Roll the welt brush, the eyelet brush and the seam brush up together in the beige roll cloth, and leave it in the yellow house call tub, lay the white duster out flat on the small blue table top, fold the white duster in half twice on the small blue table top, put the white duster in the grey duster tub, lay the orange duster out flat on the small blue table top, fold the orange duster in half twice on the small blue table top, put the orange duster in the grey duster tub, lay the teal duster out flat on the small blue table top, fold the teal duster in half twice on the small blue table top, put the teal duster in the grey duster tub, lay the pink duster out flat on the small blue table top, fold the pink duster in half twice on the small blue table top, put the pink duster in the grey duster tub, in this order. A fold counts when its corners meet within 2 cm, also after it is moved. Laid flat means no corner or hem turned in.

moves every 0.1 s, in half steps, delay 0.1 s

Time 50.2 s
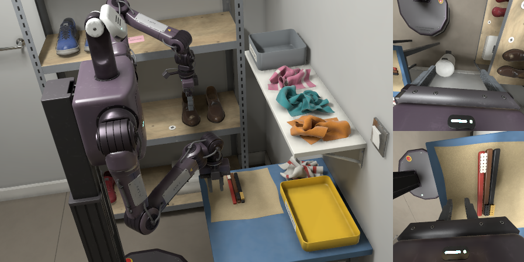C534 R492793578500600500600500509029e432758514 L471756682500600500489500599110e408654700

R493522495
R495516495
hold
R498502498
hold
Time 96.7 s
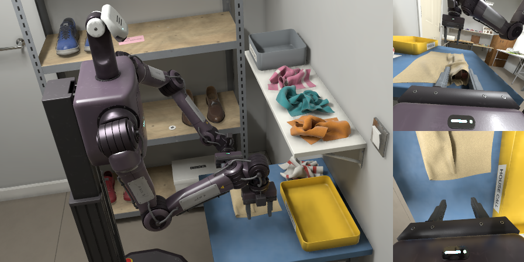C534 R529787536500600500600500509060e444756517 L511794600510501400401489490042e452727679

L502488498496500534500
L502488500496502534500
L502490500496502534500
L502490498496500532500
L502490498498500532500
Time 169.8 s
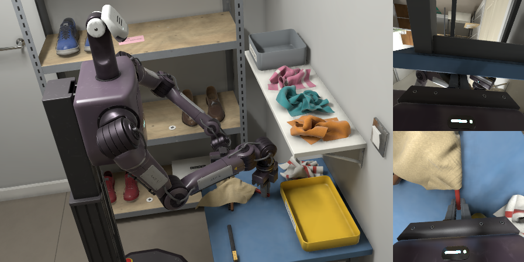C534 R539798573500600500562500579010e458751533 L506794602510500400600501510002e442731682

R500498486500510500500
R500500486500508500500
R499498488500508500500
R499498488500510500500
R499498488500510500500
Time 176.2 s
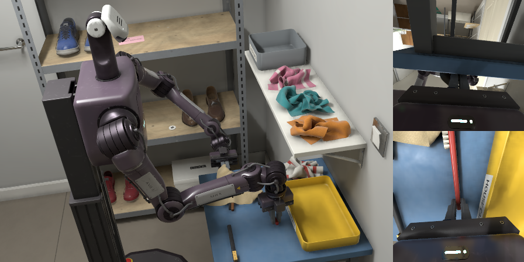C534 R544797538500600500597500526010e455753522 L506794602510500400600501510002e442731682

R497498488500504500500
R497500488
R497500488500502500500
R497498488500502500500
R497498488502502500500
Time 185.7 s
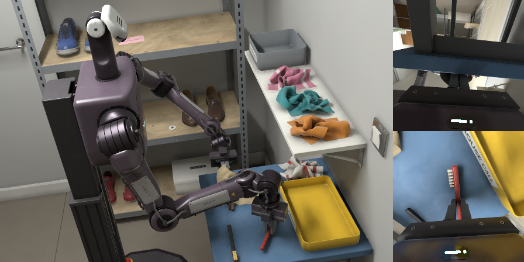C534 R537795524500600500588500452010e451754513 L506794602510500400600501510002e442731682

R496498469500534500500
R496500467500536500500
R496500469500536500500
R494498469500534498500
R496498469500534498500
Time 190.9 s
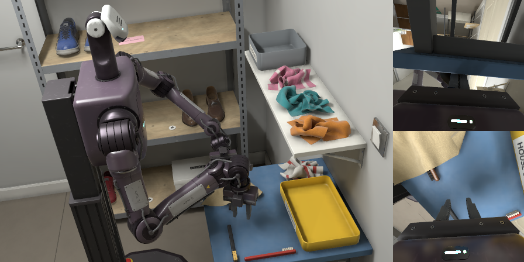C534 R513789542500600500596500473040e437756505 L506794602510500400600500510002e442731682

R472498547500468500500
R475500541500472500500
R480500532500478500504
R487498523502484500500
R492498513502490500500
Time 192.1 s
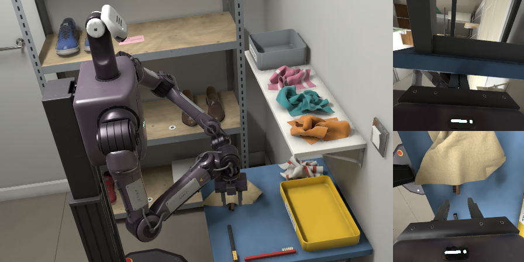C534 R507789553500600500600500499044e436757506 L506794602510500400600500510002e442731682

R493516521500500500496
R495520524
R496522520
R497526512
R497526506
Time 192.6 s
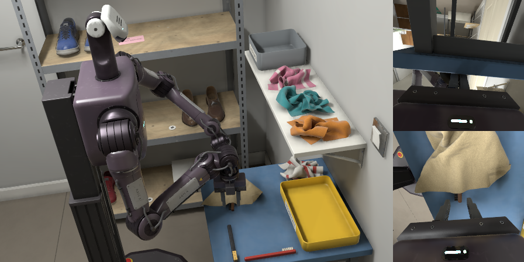C534 R506794559500600500600500499040e436757509 L506794602510500400600501510002e442731682

R498520502
R498514500502498500497
R498508498
R498502498500500500500
hold
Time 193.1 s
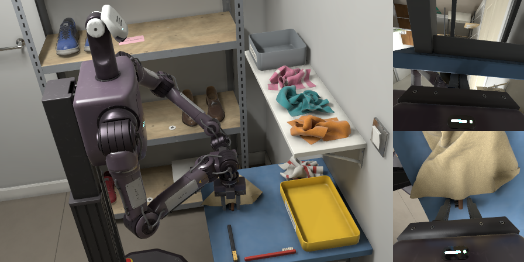C534 R506799559500600501600500500037e434757511 L506794602510500400600501510002e442731682

hold
hold
hold
R498498500500500500497
hold
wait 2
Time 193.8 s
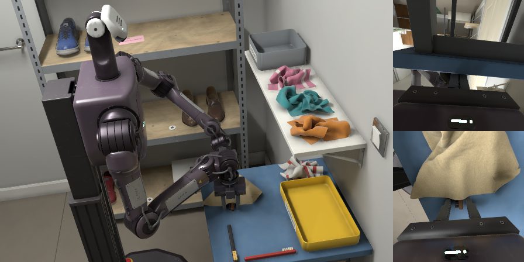C534 R506798559500600500600500500037e434757511 L506794602510500400600501510002e442731682

hold
R498498498500500500497
hold
R500500498500500498497
hold
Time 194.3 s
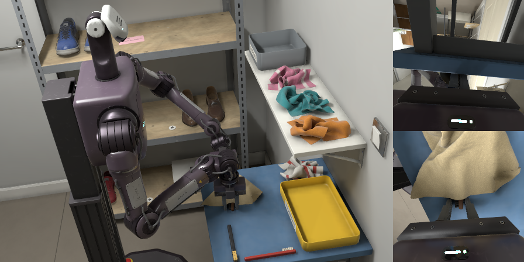C534 R506798559500600500600500500028e434757511 L506794602510500400600501510002e442731682

R498498500500500500497
hold
R498500498500500500497
hold
R498498498500500500497
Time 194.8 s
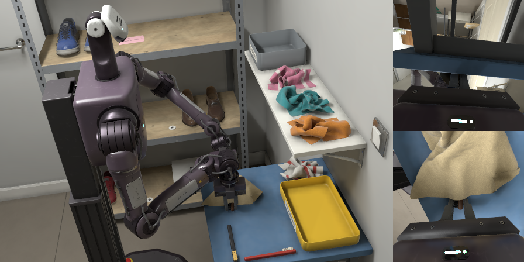C534 R506799559500600500600500500022e434757511 L506794602510500400600501510002e442731682

hold
R498498498500500500497
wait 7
R500500496
R501500492502498500500
R499498488
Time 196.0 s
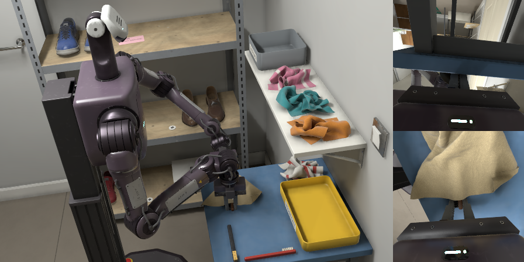C534 R506799559500600500600500500019e434757511 L506794602510500400600501510002e442731682

R499496488500498500500
R501498488
R501498488500498498500
R502498486
R502498486500498500500
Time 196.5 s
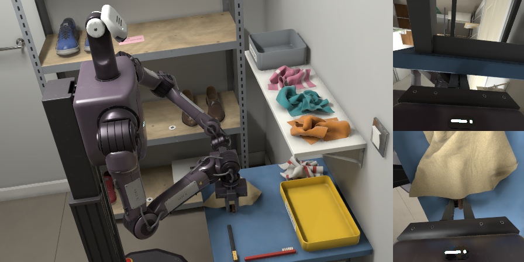C534 R507798556500600500600500502019e433757510 L506794602510500400600501510002e442731682

R501500488500496500500
R501500488
R501498488500498500500
R501496488
R501498488500498500500
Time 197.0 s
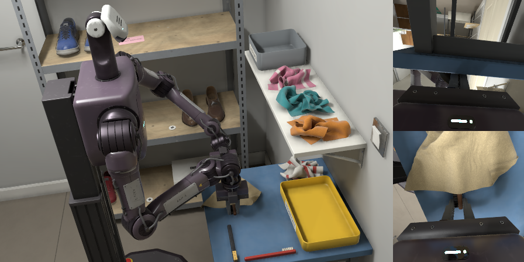C534 R508798553500600500600500504019e432757510 L506794602510500400600501510002e442731682

R502498486
R501498488500498500500
R501498488
R501498488500498500500
R501498488
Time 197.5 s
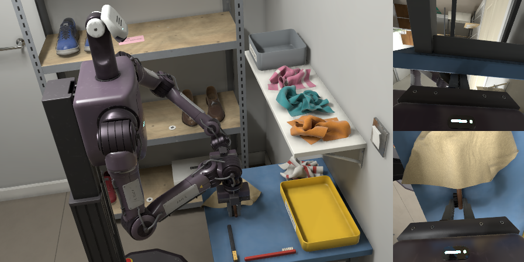C534 R509798550500600500600500506019e431757509 L506794602510500400600501510002e442731682

R501500488
R501500488502498500500
R503498488
R503498490
R503498488
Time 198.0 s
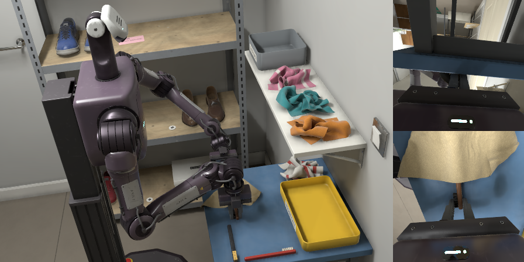C534 R510798547500600501600500508019e431758510 L506794602510500400600500510002e442731682

R503498488500498498500
R503498488
R503500490500498500500
R503500490
R503498488
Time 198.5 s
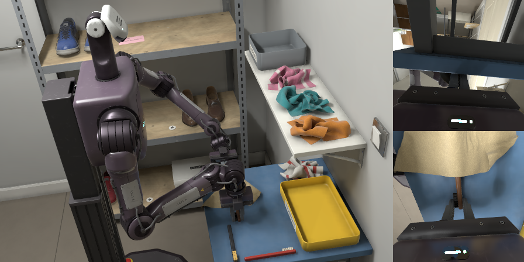C534 R511798544500600501600500509019e431758510 L506794602510500400600500510002e442731682

R503498488
R503498488500498500500
R505498489
R505500489
R505500489
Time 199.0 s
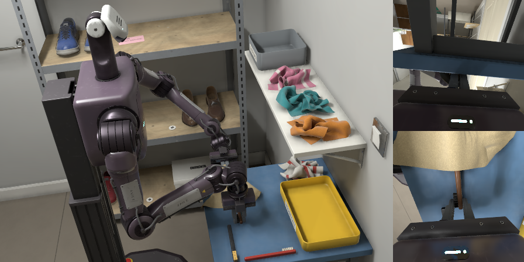C534 R513798541500600501600500510019e431758511 L506794602510500400600500510002e442731682

R503498490
R503498490500498500500
R503498488
R505498489
R505500491
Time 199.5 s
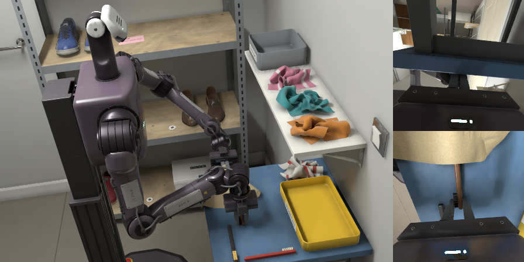C534 R514798539500600501599500511019e432758511 L506794602510500400600500510002e442731682

R505500491
R505498489500498498500
R503498488
R501498492
R503498494
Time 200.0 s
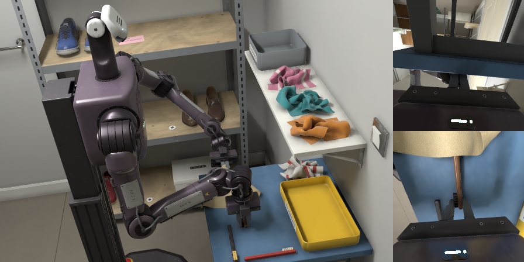C534 R516798536501600501599499512019e432758511 L506794602510500400600501510002e442731682

hold
hold
hold
R499500494
R500500486
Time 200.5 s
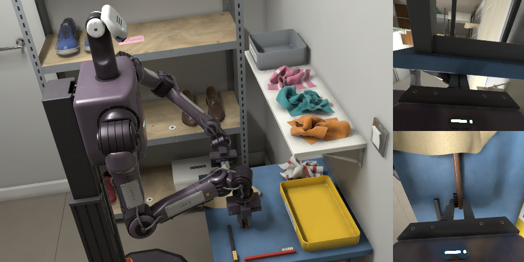C534 R517798535501600501599499512019e432758511 L506794602510500400600501510002e442731682

R503498478
R503498472500502502500
R504498468498504502500
R506498464
R506498462500504500500
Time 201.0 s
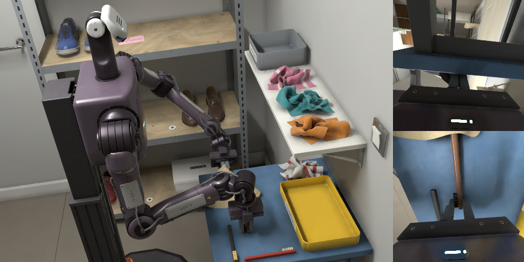C534 R518797528500600500600500510019e433758511 L506794602510500400600501510002e442731682

R504498464500506500500
R502498468500508500500
R502500470500512500500
R501500472500520500500
R503498472498528498500
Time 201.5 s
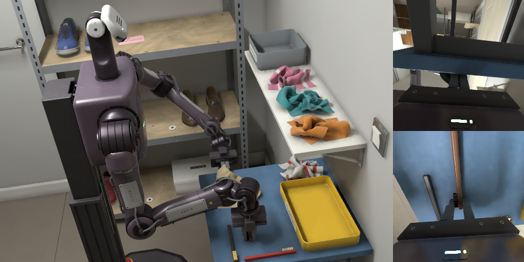C534 R519798519499600500600501499019e433757510 L506794602510500400600500510002e442731682

R501498476498530498500
R501498478500532500500
R500500480502534500500
R500500482500532500500
R500498486500530500500
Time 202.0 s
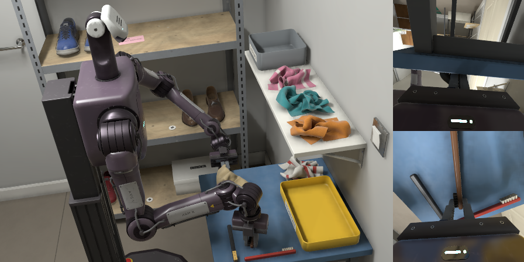C534 R520798513500600500595500468019e434757508 L506794602510501400600501510002e442731682

R499498488500526500500
R499502490500520500500
R499506494500512500500
R498504498500506500500
hold
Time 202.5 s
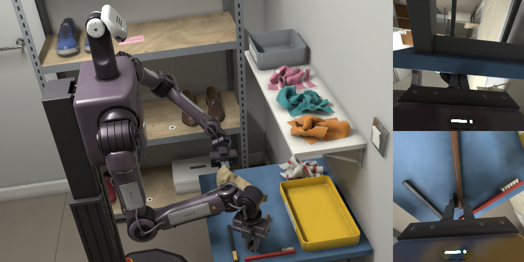C534 R520798511499600500588500453019e435757507 L506794602510501400600501510002e442731682

hold
R498498498500500500509
hold
hold
hold
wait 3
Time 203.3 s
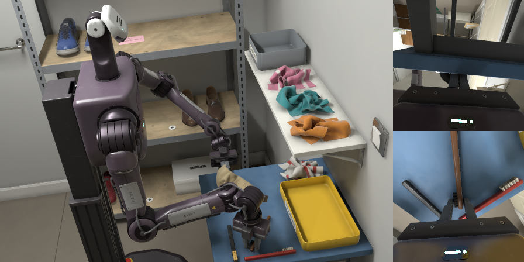C534 R520798511499600500588500453028e435757507 L506794602510501400600501510002e442731682

hold
R498500500500500498504
hold
R498498500500500500500
hold
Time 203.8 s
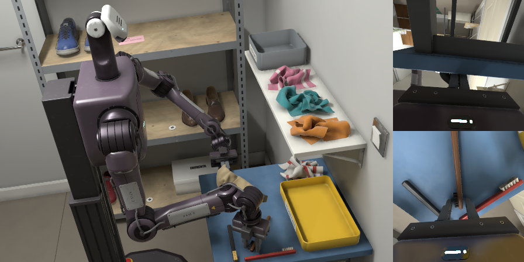C534 R520798511500600500588500453032e434757507 L506794602510501400600500510002e442731682

hold
hold
R500484502500496500500
R500468504500490500500
R499464508500486500500
R500468514502480500500
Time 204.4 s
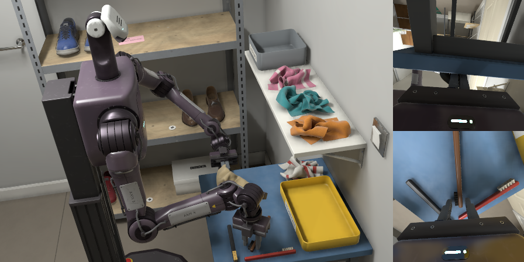C534 R520794512500600500590500457032e436756505 L506794602510501400600501510002e442731682

R501478528502474500500
R497484544500468500500
R496488554500466500500
R495490558500466500497
R493492560500466500497
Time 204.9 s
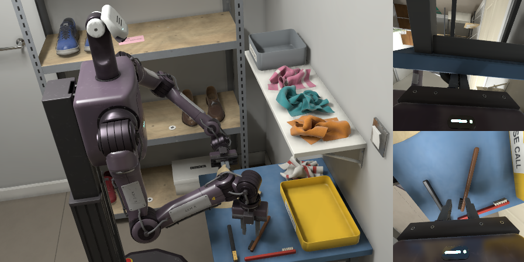C534 R520789523500600500599500484032e437756506 L506794602510501400600501510002e442731682

R493494556500466498500
R496494548502472498500
R496496536502480500500
R496498518500490500500
R498500504
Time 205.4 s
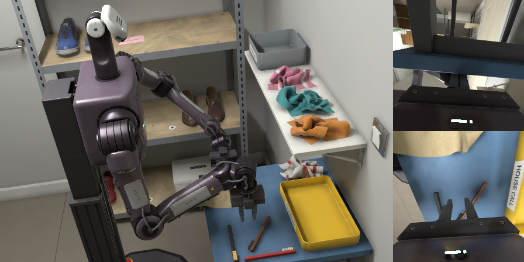C534 R519788536500600500600500510029e438757509 L506794602510500400600501510002e442731682

hold
hold
R498498500
hold
hold
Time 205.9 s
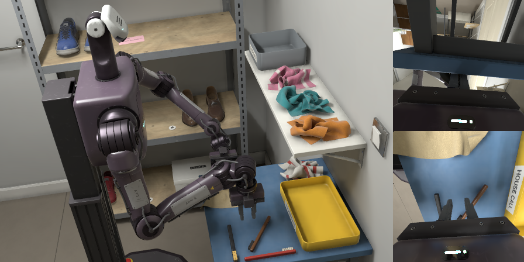C534 R519788536500600500600500510029e438757509 L506794602510500400600501510002e442731682

hold
L498498498500500500506
hold
L498498500500500500508
hold
R498500498500498500503 L498498502
R500498496500494498500 L497498506
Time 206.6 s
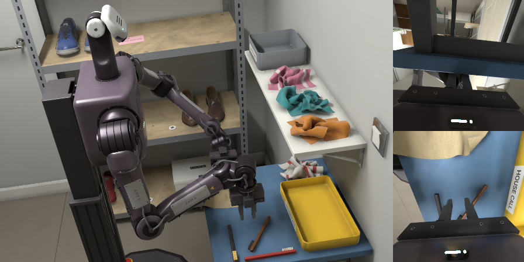C534 R519788536500600500599500510029e438757509 L506794602510500400600501510010e442730682

R503496494499486492504 L496498514
R503494492499478488500 L495498522
R503494492498474486506 L495496528500500500505
R505494493498470484500 L494496530
R507494491498468484500 L495496528
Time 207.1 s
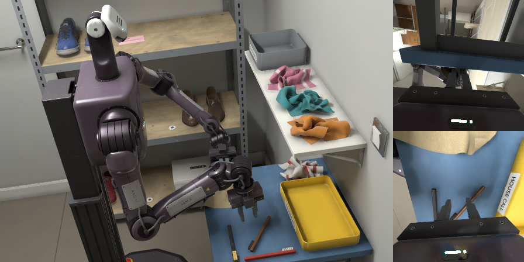C534 R521787534511599500594489531035e433757509 L505793609510500400600501510010e441729684

R507494491498470484500 L495496526
R505494491496470483503 L495496524
R505492491496468483500 L495496522500500500497
R505492491496468483500 L496496518
R505494491496468485500 L496496514
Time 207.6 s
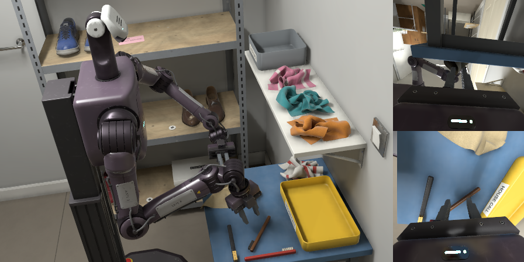C534 R523785532526596503578477558038e425758512 L504793615510500400600501510015e441727686

R505494491494470485500 L497494506502500498500
R505494491491470487500 L500492500504500498500
R503492490491470487503 L500490498508500501500
R503492488490470485500 L500488498514500502500
R503494490490472485500 L500488498518500502500
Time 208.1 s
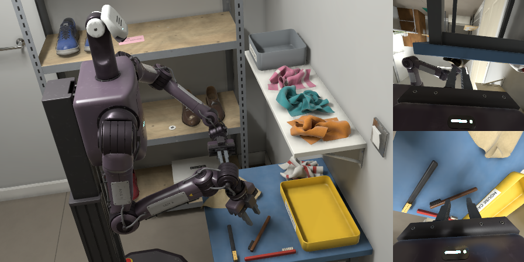C534 R525783530538592505554474580038e417758518 L504791616510507401600500510012e439723689

R505494491488472484500 L500488498520500502503
R505494491488472484500 L500486496524500503500
R505492491486472484500 L502484496528500503500
R503492490486472484500 L502484496530500504504
R503492490486472482500 L502486496530502504500
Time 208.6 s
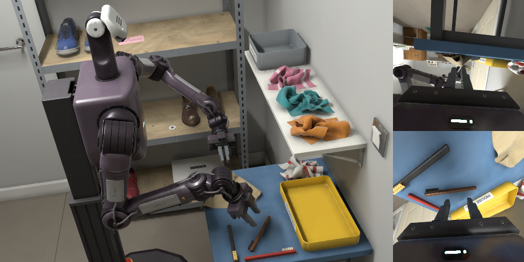C534 R526782528550587505526479594041e411756522 L505787616509530405599501510016e437715695

R503494490486472482500 L502486496532502504500
R505494491484474484500 L502486496532500504500
R503494490482474486503e488498486 L504488496532500504500
R503494490482474486500e488498486 L504490496532500504500
R503494490484474486500e487496488 L502490496530500504503
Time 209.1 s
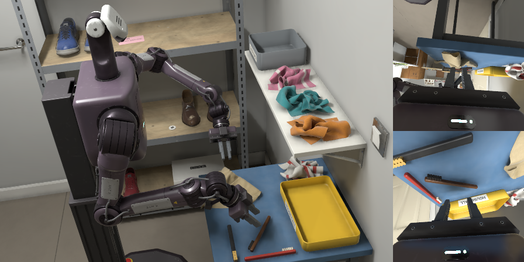C534 R528780526561579507498493600041e406755524 L506784615507557418599502510016e438708698

R501494492482474486500e490496483 L502492498530500504500
R501494494482474486500e489498475 L505496495528502503500
R501496492479476487500 L505498491526502501500
R501496490477476487500 L508498487524504501500
R501496492477476489500 L508498481524508499500
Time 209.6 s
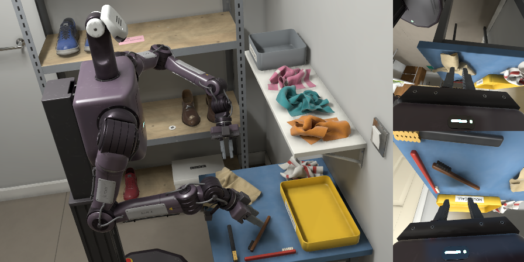C534 R529779524569572508474514596044e402754514 L508783614505576435600501509019e445706696

R501496494477478489500 L511500475524510499500
R501496492475478489500 L511500471524512499500
R499496492475478489500e495490455 L512500467525512497500
R501496494475478489500e495488459 L512500465523514497500
R501496494475478489500 L512500463523516497500
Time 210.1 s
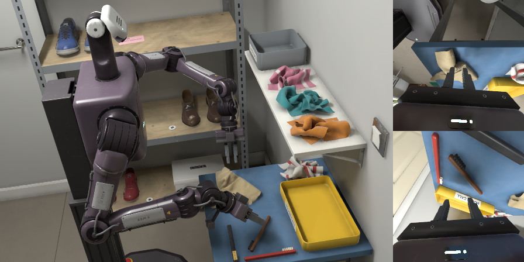C534 R529778522574567507458539582044e400751501 L512784606500589454600498498019e459706687

R501496494473480489500 L515498461525516495500
R501496494473480489500 L515498459525516495500
R499496494475478489500 L515500459523518497500
R499496494475478489500 L515500457523518497500
R500496496475478487500 L517498458525518495500e560470418
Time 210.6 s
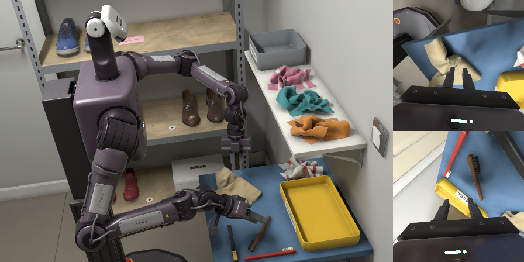C534 R530777520579560507448562559044e400746490 L517784595498597475598497481019e475704670

R500496498475478489500 L517496456523520495500e556460414
R498496496475480489500 L517498458523518497500e547460411
R498496498479482489500 L515498461521516496500e536464414
R498496498483484492500 L512498467517514496500e527462423
R498496500487488494500 L509498477512512497500e517468440
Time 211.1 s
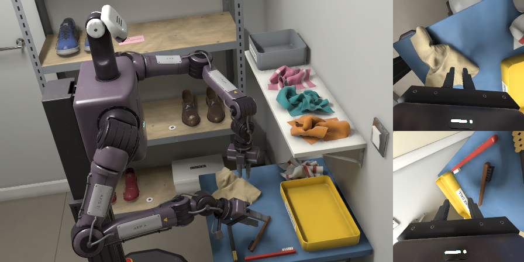C534 R530777519583554510446577534044e400742482 L522784583499600496593499464019e487693647

R498496502490492497500 L506498487508508497500e511478455
R498496504494496497500 L501498494504504498500
hold
L498498502
hold
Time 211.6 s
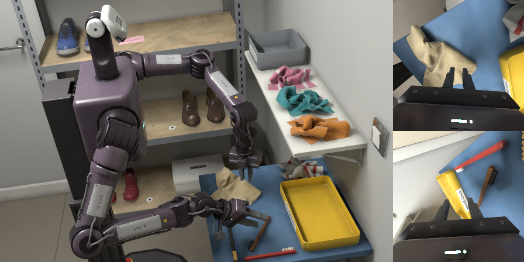C534 R530776519584553510446580528044e400741480 L523784581500600500592500461019e489690641

L498498500
hold
hold
R498498504 L498500504
hold
hold
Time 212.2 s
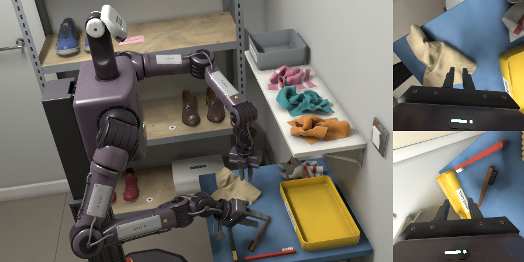C534 R530776519584553510446579528044e400741480 L523784581500600500592500461019e489690641

hold
Re514496482 L498498502
Re530478449
Re544464431
Re553456430
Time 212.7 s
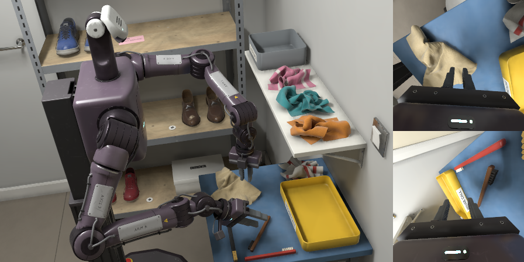C534 R530776519584553510446579528044e405736471 L523784582500600500592500461019e489690641

Re556454436
Re557452444
Re560452453
Re559452459
R498500502e558456467
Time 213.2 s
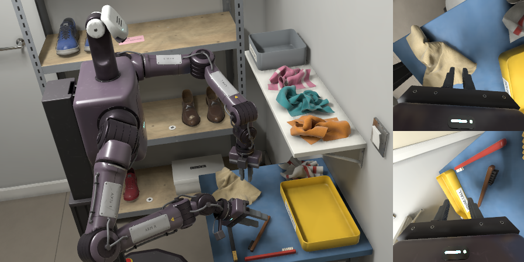C534 R530776519584553510446580528044e420722456 L523784581500600500592500461019e489690642

Re556458472
Re551460478
Re546464485
Re540470489
Re535474492
